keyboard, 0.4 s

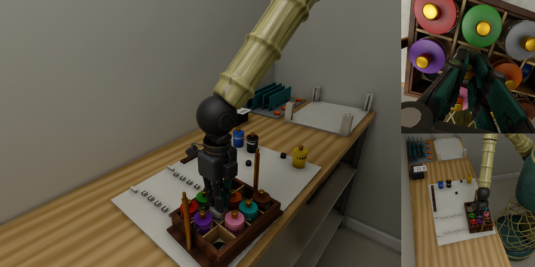R 20 425 473, -1 100 0, 75 1 66, 11. Base. Camera 1390, -3 44 90, 100 6 0

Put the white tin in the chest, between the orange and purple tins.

> z17
